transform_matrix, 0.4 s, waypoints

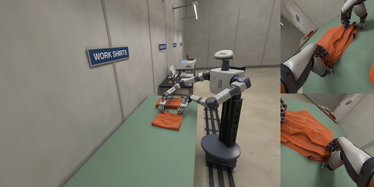R 689 -233 33, 22 24 -95, 66 68 32, 58, tips 15 10 124, 21 83 125, 4 83 125, -13 83 122, -27 86 109. L 526 -103 33, 30 10 -95, -90 -29 -32, 58, tips 15 -10 124, 21 -83 125, 4 -83 125, -13 -83 122, -28 -86 109. Base. Camera 1280 1080 795, -23 -92 -33, -95 28 -11
right matrix: -0.720 0.657 0.222 0.689 0.694 0.680 0.236 -0.233 0.004 0.324 -0.946 0.033; gripper: 0.058; thumb: 0.015 0.010 0.124; index: 0.021 0.083 0.125; middle: 0.004 0.083 0.125; ring: -0.013 0.083 0.122; little: -0.027 0.086 0.109
left matrix: 0.308 -0.902 0.303 0.526 -0.951 -0.291 0.100 -0.103 -0.003 -0.319 -0.948 0.033; gripper: 0.058; thumb: 0.015 -0.010 0.124; index: 0.021 -0.083 0.125; middle: 0.004 -0.083 0.125; ring: -0.013 -0.083 0.122; little: -0.028 -0.086 0.109
base: 0.000 0.000 0.000

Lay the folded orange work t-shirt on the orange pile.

right matrix: -0.721 0.652 0.235 0.688 0.693 0.678 0.244 -0.233 0.000 0.339 -0.941 0.024; little: -0.027 0.085 0.109
left matrix: 0.308 -0.901 0.304 0.526 -0.951 -0.291 0.101 -0.103 -0.002 -0.320 -0.947 0.024; index: 0.021 -0.084 0.125; ring: -0.013 -0.084 0.122
